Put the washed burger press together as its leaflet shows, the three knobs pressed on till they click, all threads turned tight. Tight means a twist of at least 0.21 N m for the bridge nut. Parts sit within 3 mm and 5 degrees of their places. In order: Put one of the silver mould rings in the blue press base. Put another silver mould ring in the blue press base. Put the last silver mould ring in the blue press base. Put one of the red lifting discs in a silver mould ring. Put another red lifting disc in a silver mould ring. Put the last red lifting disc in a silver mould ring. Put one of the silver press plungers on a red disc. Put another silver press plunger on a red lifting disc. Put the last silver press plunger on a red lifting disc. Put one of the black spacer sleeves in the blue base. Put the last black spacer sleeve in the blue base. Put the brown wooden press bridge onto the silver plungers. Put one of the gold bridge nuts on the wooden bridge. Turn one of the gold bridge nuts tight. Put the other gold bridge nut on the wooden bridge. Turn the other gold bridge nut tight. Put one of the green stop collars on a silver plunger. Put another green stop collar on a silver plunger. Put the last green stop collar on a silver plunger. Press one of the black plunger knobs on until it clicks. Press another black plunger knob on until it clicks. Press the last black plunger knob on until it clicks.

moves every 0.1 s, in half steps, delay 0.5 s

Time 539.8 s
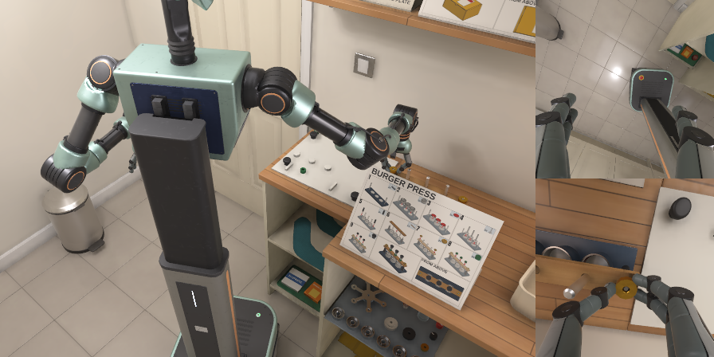C541 R612772573500600500415500552021t500481645i512518646m488519646e568698508 L384768572500600500598500479126t500575645i512426647m488426647e345710502

R497496498501612498500
R498496499500612500500
R498496499502610501500
R498496499500612500500
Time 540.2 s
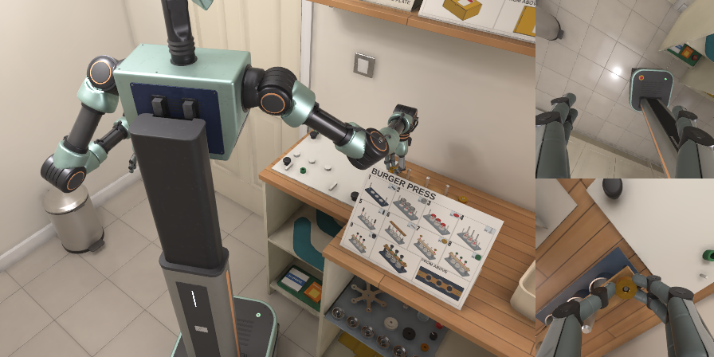C541 R612772572500600500483500598021t500481645i512518646m488519646e568698508 L384768572500600500598500479126t500575645i512426647m488426647e345710502

R498496499500610500500
R498496499500612500500
R499496497501610498500
R499496497501610498500
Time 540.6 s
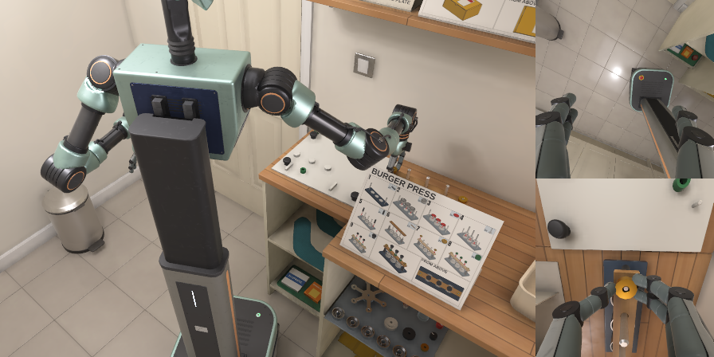C541 R612772573500600500563500578021t500480645i512518646m488519646e568698508 L384768572500600500598500479126t500575645i512426647m488426647e345710502

R499496497500612500500
R499496497500614500500
R499496497500612500500
R499496497500610500500
